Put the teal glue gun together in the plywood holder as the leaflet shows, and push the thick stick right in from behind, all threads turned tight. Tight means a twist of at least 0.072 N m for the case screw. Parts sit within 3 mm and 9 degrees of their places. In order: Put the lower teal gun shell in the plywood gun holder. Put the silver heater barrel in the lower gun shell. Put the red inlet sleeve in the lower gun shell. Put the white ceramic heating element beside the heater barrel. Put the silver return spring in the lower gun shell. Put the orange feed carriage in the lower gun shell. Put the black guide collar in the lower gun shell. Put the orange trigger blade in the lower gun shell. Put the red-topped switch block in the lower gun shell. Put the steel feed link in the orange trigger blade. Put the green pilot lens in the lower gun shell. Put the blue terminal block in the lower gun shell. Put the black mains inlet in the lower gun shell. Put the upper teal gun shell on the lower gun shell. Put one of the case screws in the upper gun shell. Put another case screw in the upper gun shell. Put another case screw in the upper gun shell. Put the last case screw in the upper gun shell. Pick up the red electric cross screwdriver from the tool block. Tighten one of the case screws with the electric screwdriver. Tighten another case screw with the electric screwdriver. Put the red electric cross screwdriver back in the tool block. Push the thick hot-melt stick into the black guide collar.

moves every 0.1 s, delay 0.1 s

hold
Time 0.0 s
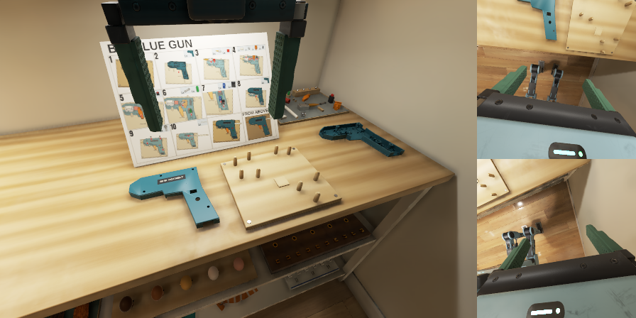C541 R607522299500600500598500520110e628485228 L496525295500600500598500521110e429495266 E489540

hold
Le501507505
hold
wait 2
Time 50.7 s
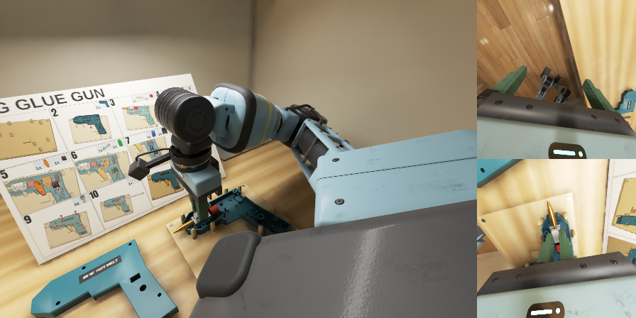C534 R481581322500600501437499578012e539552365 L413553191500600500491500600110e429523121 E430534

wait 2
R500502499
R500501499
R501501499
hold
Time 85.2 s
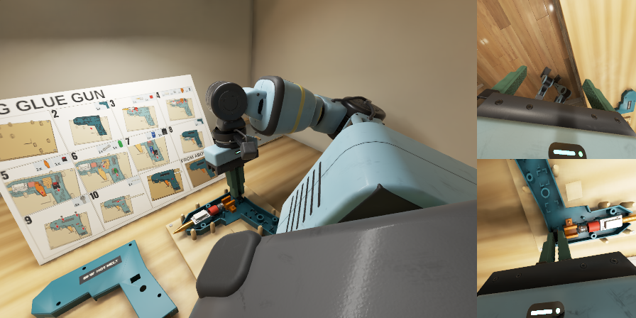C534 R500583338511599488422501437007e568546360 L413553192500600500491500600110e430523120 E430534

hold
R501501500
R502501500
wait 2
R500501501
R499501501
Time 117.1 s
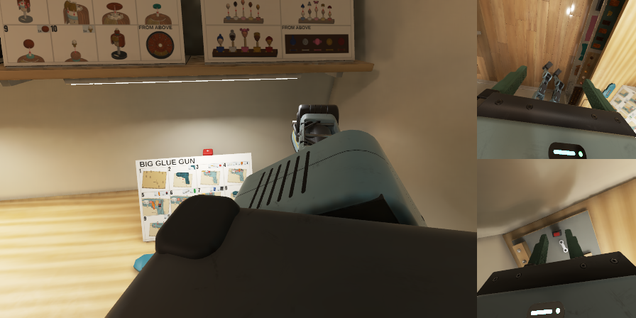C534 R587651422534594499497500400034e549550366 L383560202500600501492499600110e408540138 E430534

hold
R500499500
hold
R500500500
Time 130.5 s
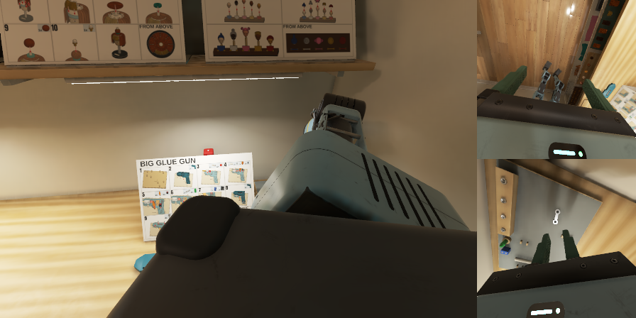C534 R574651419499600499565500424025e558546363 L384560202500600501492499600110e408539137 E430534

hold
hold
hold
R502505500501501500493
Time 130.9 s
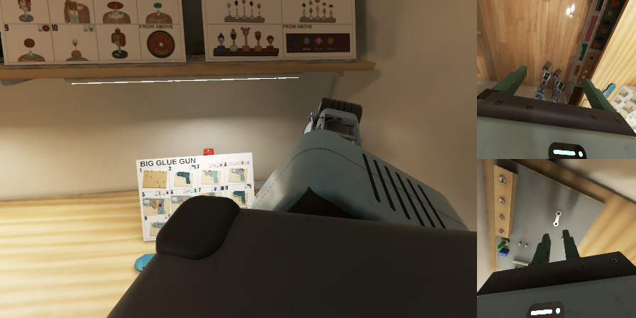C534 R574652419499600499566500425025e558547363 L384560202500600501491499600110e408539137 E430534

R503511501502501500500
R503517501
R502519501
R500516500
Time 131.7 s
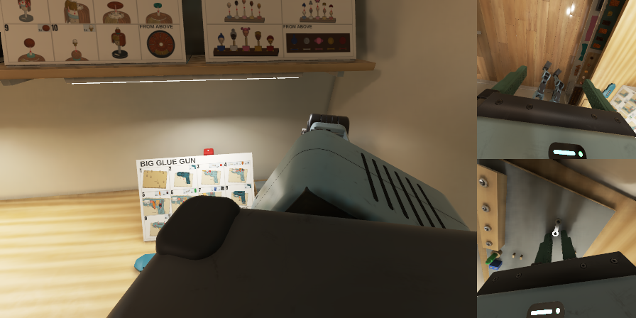C534 R575661419499600501565501424018e555556364 L384560202500600501492499600110e408539137 E430534

R500500500500500500490
hold
hold
hold
hold
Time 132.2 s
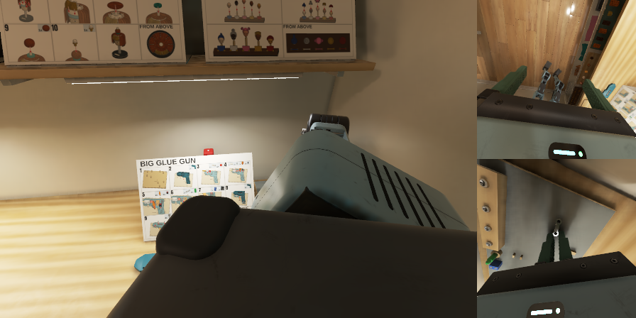C534 R575661419499600501565501424010e555556364 L384560202500600501492499600110e408539137 E430534

R500500500501500500497
hold
R500500500500500500500
hold
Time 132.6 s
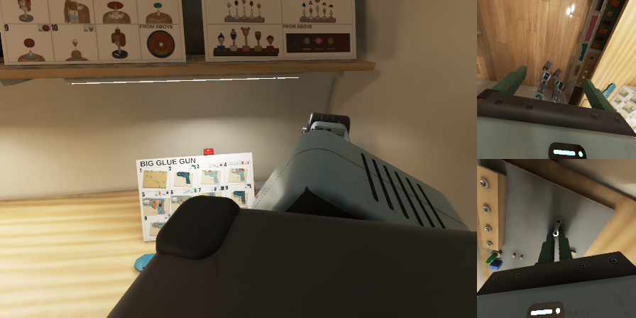C534 R575661419499600502565502424010e555555364 L384560202500600501492499600110e408539137 E430534

hold
R500491500
R499480499
R494471497
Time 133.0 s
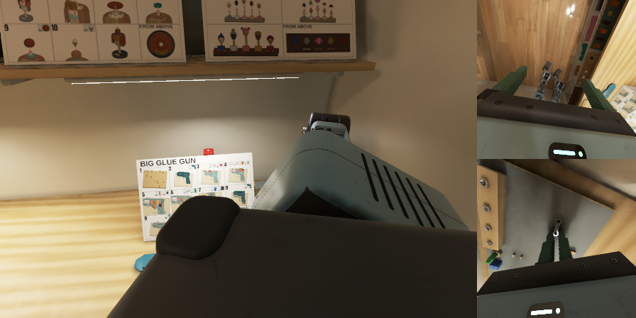C534 R575658419499600502565502424010e557551364 L384560202500600500492500600110e408539137 E430534

R487468493
R476473487
R464480480499499500500
R456485473499497500500
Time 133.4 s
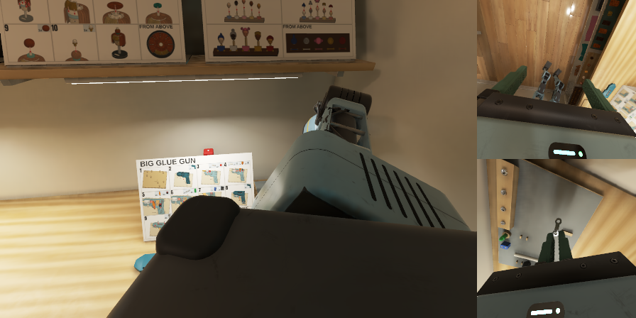C534 R567646415499600502565502424010e560534361 L384560202500600501492499600110e408539137 E430534

R452486466500495500500
R453489460500493500500
R456492456499492500500
R458493453499491500500
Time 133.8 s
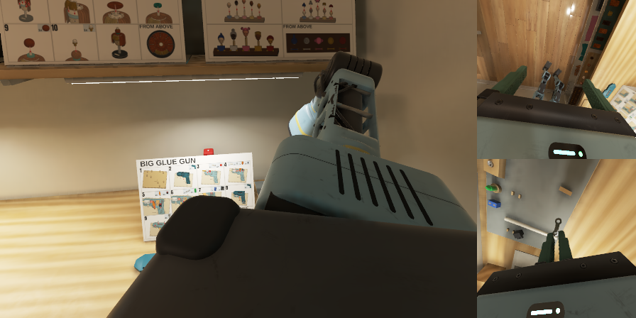C534 R547641399500600502572502430010e553518359 L384560202500600500491500600110e408539137 E430534

R459494453499490500500
R459494453499490500500
R459494453500490500500
R459497452500491500500
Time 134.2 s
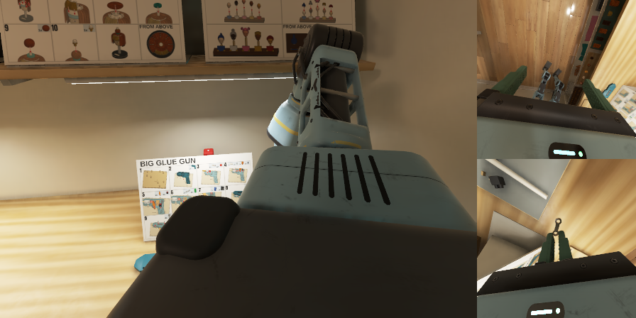C534 R529638378500600502581501442009e534508358 L384560202500600500492500600110e408539137 E430534

R460501451499491500500
R463508452499491500500e424504492
R467514453499492500500e427516490
R472517457499493500500e439522489 Le501498499
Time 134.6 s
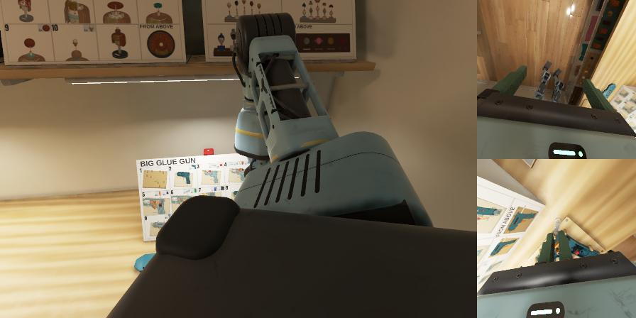C534 R511640356500600502589501454009e499510354 L383560202500600500492500600110e408539137 E430534

R475519461500493501500e456525492
R480520467500494500500e475524499
R483518474500496500500e487522502
R489517483e494520505
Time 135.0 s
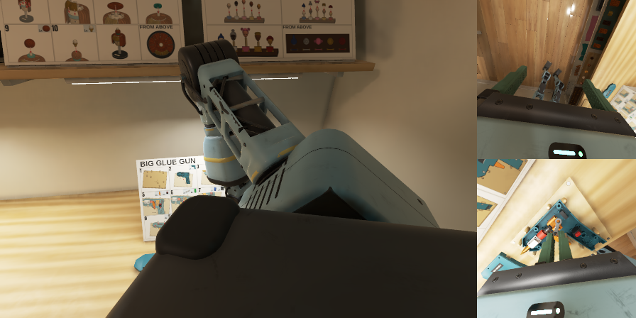C534 R501648340500600502593500463009e485521352 L383560202500600501492499600110e409539137 E430534

R495515492499499501500e500517507
R499510498e503512506
R500504500e504504504
Re502501501
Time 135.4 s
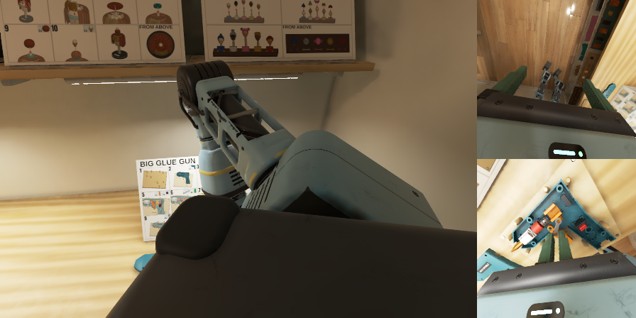C534 R499654336500600501593501464009e485526353 L383560202500600501492499600110e408539137 E430534

hold
hold
R500501499
R500503498500502501500e505504505
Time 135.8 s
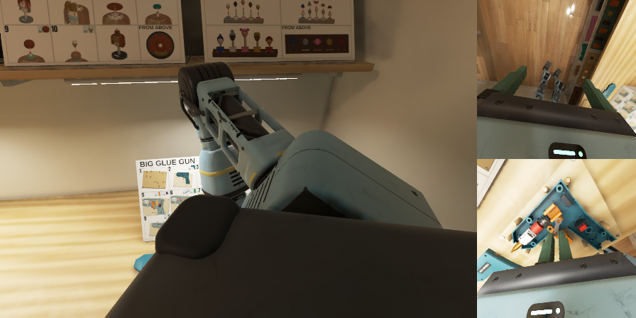C534 R499654337500600501593501464009e484526354 L383560202500600501491500600110e408539137 E430534

R500504498500503501500e509506507
R500504498e507505506
R500503499e504504503
R501504500e503504503
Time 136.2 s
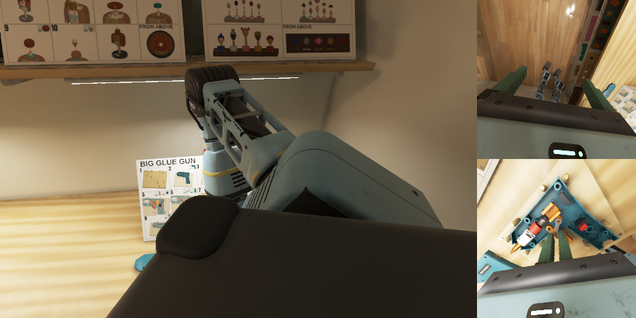C534 R499655335499600501592501462009e487528356 L384560202500600501492499600110e408539137 E430534

R499503501e505503503
R500503500e506504504
R500503500
hold
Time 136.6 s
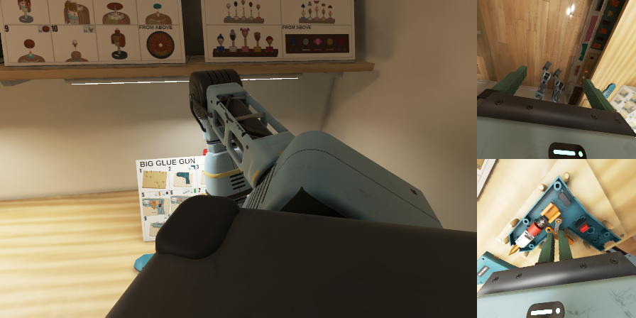C534 R499657336499600501592501462009e489530357 L383560202500600501491499600110e408539137 E430534

R500500500 L500500500
hold
hold
hold
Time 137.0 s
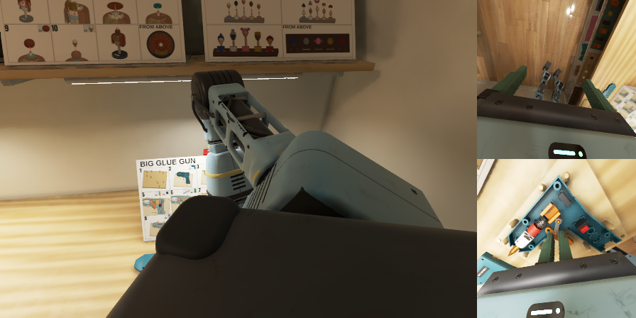C534 R499657336499600501592501462009e489530357 L383560202500600501492499600110e408539137 E430534

hold
hold
R500500500500500500504
hold
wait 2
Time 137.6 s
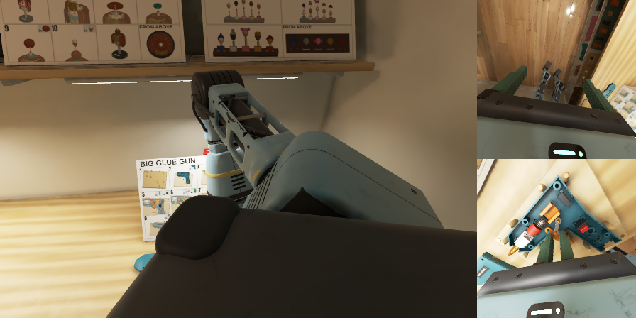C534 R499657336499600501592501462013e489530357 L383560202500600501491499600110e408539137 E430534

hold
R500493500
R500484501e509482499
R500478501500502500500e513475498
R503476502500505500510
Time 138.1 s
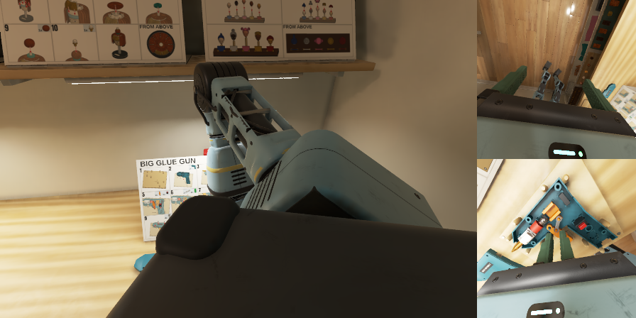C534 R500651336499600501592501460013e493523357 L384560202500600501492499600110e408539137 E430534

R507479509501514499500
R512484515502524499500
R517485520502532498500
R521484523502538498500
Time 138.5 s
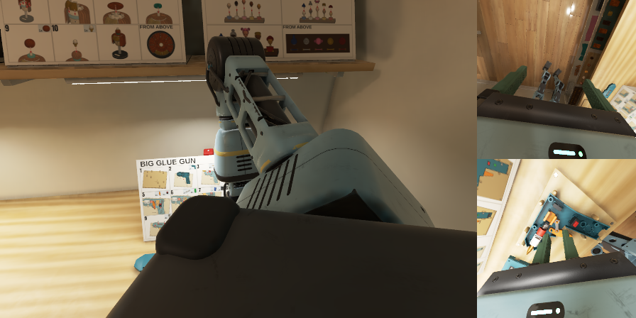C534 R505643342501600503574501432023e501513356 L383560202500600501492499600110e408539137 E430534

R522482525502541497500
R522482524501541497500
R522483525501541497500
R522486525501541496500
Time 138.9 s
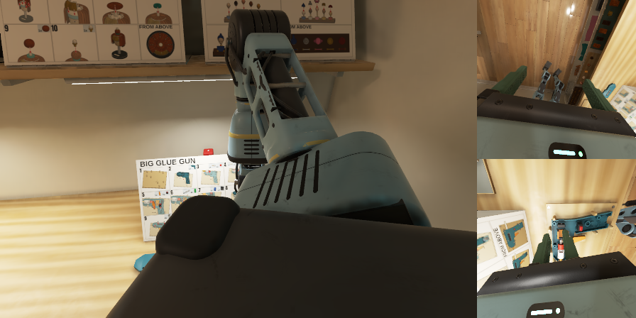C534 R514635353506600502519501402023e510503353 L383560202500600501492499600110e408539137 E430534

R521488524500541496500
R520490524500541497500
R520493524500541497500e480504497
R519496523499541497500e474512500
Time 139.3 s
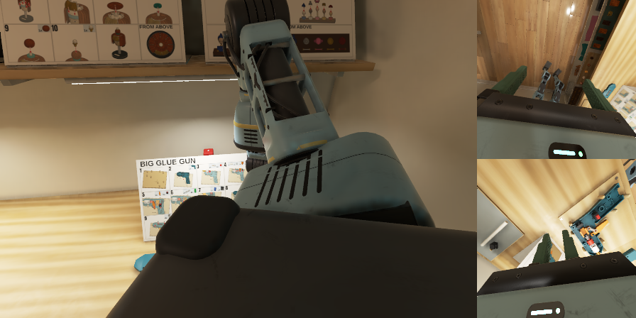C534 R524630364510599497457501410023e505502350 L383560202500600501491499600110e408539137 E430534

R517499524498541497500e482516505
R517502523498541497500e495518510
R517504523498542498500e505518513
R517507523498542498500e506522515
